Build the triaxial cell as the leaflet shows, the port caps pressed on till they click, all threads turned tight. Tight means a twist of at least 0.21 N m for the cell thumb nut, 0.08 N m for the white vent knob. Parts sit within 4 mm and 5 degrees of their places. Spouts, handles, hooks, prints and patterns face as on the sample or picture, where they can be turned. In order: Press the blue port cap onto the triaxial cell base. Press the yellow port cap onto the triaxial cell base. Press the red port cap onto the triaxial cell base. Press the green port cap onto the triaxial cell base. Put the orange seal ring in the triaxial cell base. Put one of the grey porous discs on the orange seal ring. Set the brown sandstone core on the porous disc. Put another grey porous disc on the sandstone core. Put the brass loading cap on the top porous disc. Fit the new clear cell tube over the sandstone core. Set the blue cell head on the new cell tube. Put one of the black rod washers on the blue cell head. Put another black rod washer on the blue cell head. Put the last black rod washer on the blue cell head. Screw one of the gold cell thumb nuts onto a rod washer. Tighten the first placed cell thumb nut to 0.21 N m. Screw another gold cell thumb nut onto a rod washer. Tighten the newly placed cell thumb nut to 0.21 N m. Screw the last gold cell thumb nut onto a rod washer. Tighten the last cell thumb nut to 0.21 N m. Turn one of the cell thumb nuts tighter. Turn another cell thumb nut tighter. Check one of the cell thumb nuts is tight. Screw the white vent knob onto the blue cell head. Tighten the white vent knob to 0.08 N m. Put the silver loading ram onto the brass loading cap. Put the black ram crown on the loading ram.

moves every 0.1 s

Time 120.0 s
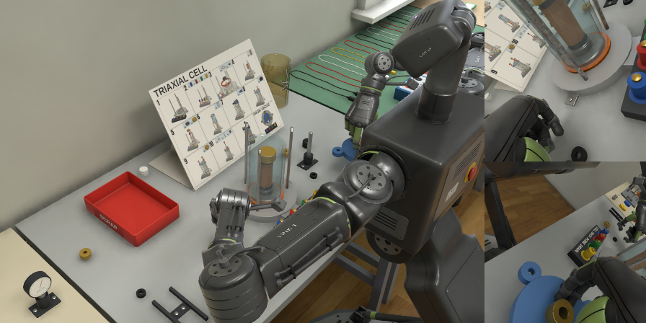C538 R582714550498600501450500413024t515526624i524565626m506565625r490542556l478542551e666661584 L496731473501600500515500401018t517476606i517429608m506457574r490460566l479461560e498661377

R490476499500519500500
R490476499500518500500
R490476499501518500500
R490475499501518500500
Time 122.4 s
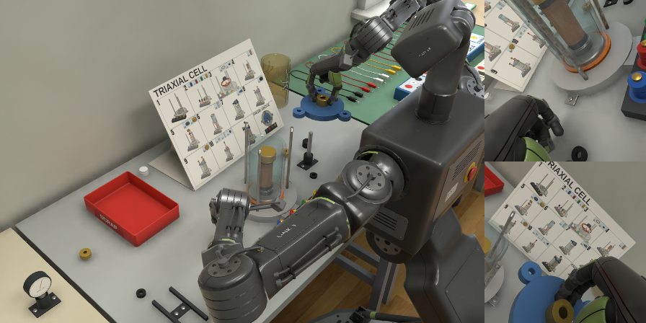C538 R549672536500600501418499558024t515526624i524565626m506565625r490543556l478542551e615625584 L496731473501600500515500401018t517476606i517429608m506457574r490460566l479461560e498661377

R484493489500518501500
R483494489500518501500
R482496489500518501500e468482476
R482497488500518500500e472476470
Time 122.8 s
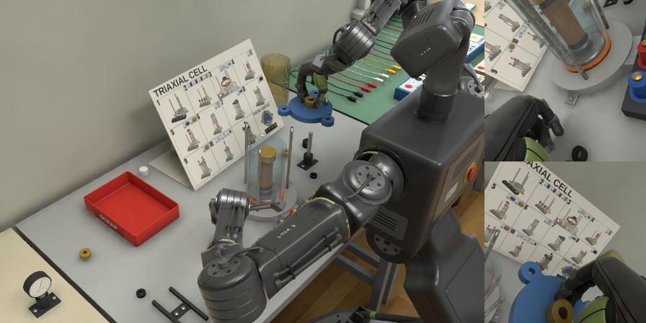C538 R541671531500600500437500578024t515526624i524565626m506565625r490543556l478542551e600617575 L495732473501600500515500401018t517476606i517429608m506457574r490460566l479461560e498661377

R482497488500519500500e474478469
R482496487501519501500e470490473
R481497487501518501500e469498475
R481498488500518501500e471498474
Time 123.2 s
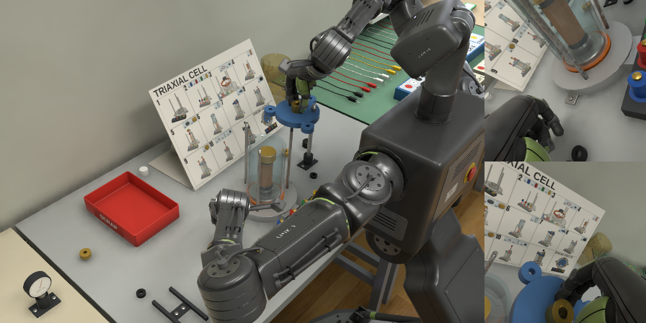C538 R532671525500600500462500592024t515526624i524565626m506565625r490543556l478542551e588612563 L495732473501600500515500401018t517476606i517429608m506457574r490460566l479461560e498662377

R481497488500518501500e474498473
R482496487500518501500e475499473
R482497487500518501500e475502472
R481497488500518501500e477503472
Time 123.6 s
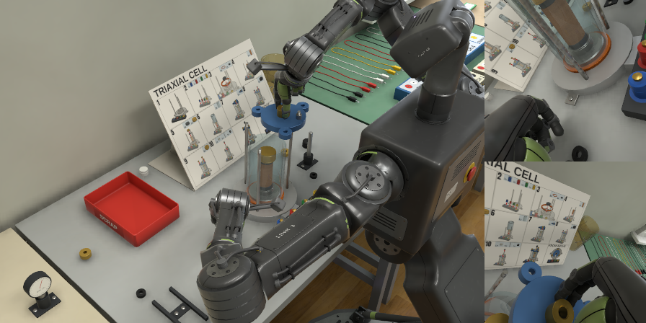C538 R523671519500600500489500599024t515526624i524565626m506565625r490543556l478542551e577612551 L495731473501600500515500401018t517476606i517429608m506457574r490460566l479461560e498661377

R482498488500518500500e478505471
R483498488500517500500e479506472
R487500490500513501500e483507478
R492504495500508501500e488507486
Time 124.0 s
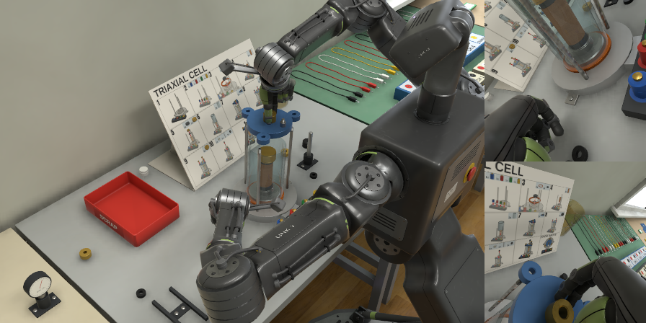C538 R515672514500600499514500599024t516526624i524565626m506565625r490543556l478542551e568615540 L495731473501600501515500401018t517476606i517429608m506457574r490460566l479461560e498661377

R498505498500504501500e493505493
Re497502496
hold
R502497500500500500500
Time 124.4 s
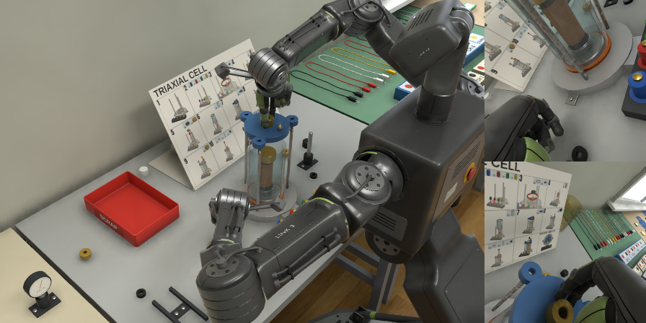C538 R514674513500600499517501598024t516526624i524565626m506565625r490543556l478542551e567616539 L495731473501600500515500401018t517476606i517429608m506457574r490460566l479461560e498661377

R501497500
hold
hold
L503499500
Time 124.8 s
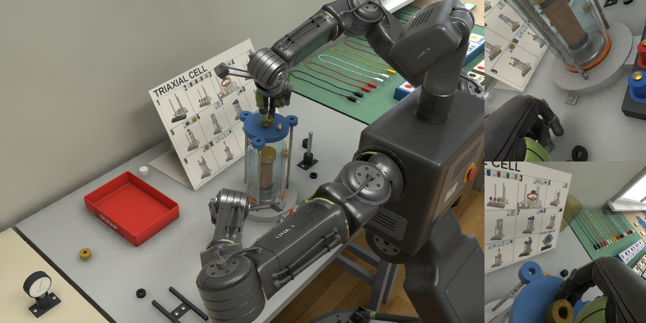C538 R514674513500600499518501598024t516526624i524565626m506565625r490543556l478542551e567616539 L495732473501600500515500401018t517476606i517429608m506457574r490460566l479461560e498661377

hold
hold
hold
R502497500 L501500500
R502499500 L500502500
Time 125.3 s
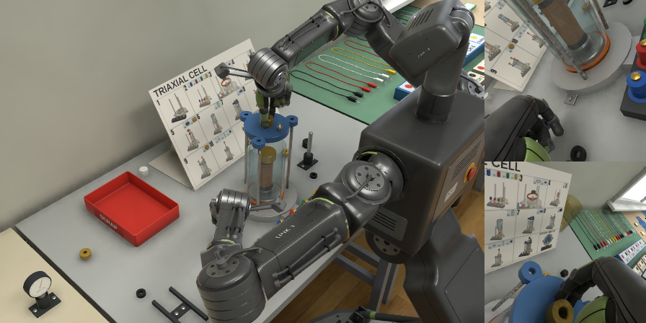C538 R514674513500600499517501598024t516526624i524565626m506565625r490543556l478542551e567616539 L496732473501600500515500401018t517476606i517429608m506457574r490460566l479461560e498661377

R503500500499499500500 L500504500
R503500499 L501504501
R503500499 L502504501
R502500499500500501500 L501505500
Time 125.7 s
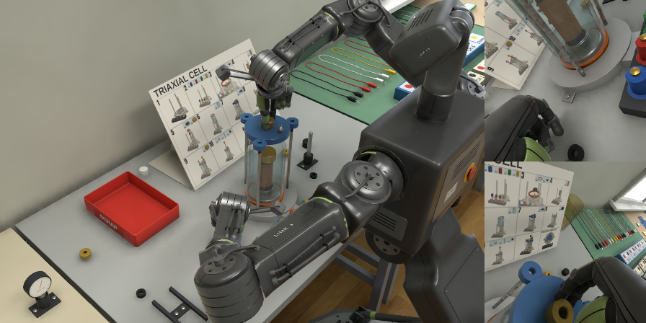C538 R514675513500600499517501599024t516526624i524565626m506565625r490543556l478542551e567617539 L495734473501600500515500401018t517476606i517429608m506457574r490460566l479461560e497661378

R502500500 L501505500
R502500500 L501504500501500501500
R502500500 L501504500
R501499500 L501505500
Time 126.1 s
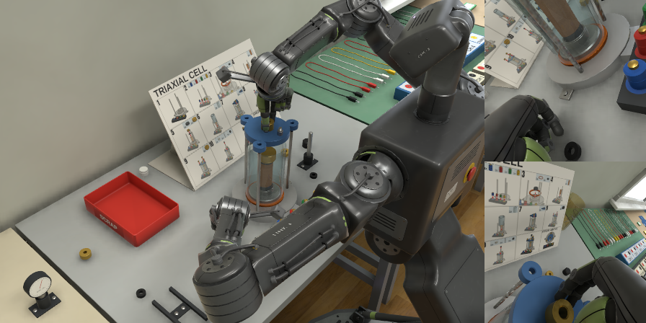C538 R514677513500600499517501599024t516526624i524565626m506565625r490543556l478542551e566617540 L495737473501600501515501401018t517476606i517429608m506457574r490460566l479461560e496661379

R501500500 L501505500
R502500500 L501504500
R502500500 L501504500
R502501500 L501504500e500503501
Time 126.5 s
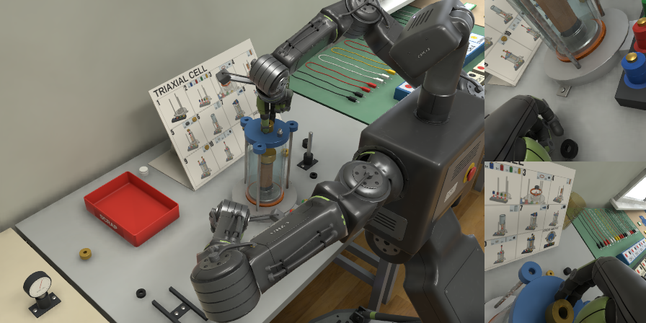C538 R514678513500600499517501599024t516526624i524565626m506565625r490543556l478542551e566617540 L495739473501600501515501401018t517476606i517429608m506457574r490460566l479461560e495661380

R502503500 L502504500e500503501
R502503500e498502499 L502504501e500503501
R502502500e498500499 L502502501
R502503500e498500499
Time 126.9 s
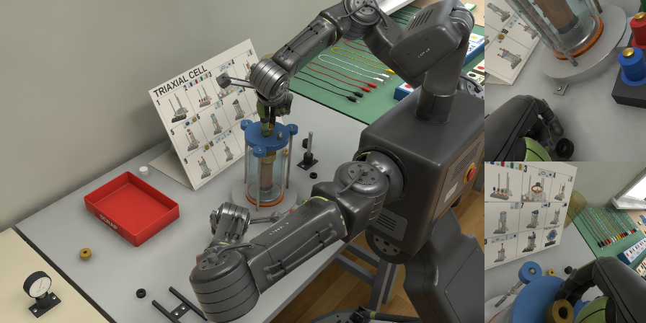C538 R514680513500600499517501599024t516526624i524565626m506565625r490543556l478542551e566619540 L495741473501600501515501401018t517476606i517430607m506457574r490460566l479461560e495662380

R501503500e498502499 L501500500
R501502500e498502499
R502502500e498503499
R502503500
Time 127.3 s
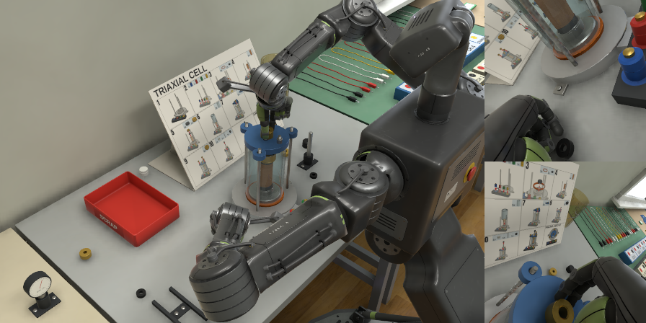C538 R514683513500600498517502599024t516526624i524565626m506565625r490543556l478542551e565620540 L495741473500600501515501401018t517476606i517430607m506457574r490460566l479461560e495662380

R502503500
R501503500
R501503500e496508503 Li500500501
R502502500e496510504 L501499500
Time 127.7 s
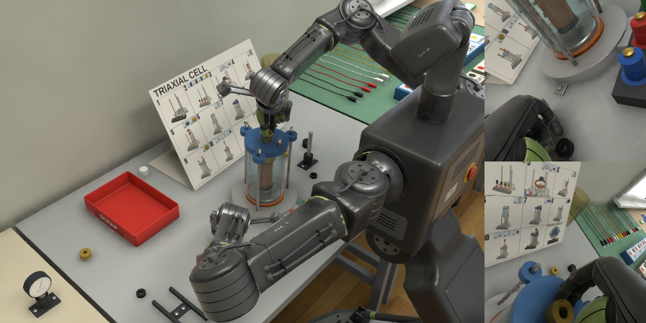C538 R514685513500600499517501599024t515526624i524565626m506565625r490543556l478542551e564622541 L495741473500600501515501401018t517476606i517429607m506457574r490460566l479461560e495662380

R502503500e497509503
R502503500t501524492e497506500
R501497500e499500498
Re500499498
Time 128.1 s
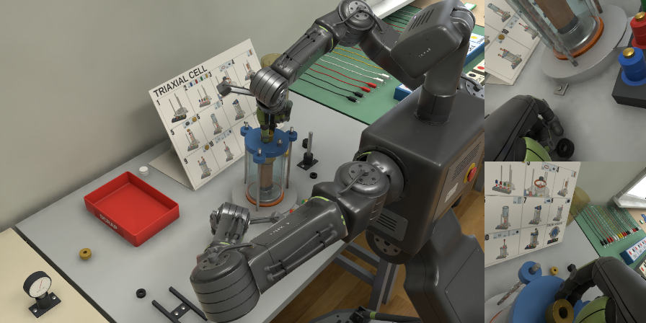C538 R514685513500600498517502599024t515526624i524565626m506565625r490543556l478542551e563624542 L495741473500600501515501401018t517476606i517430607m506457574r490460566l479461560e495662380

Li499500501
hold
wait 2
Rt501520494i498489496m500490496 Lt500496500i500505500
R502499500t500508499i499496499m500496499 Lt501495500i501505500
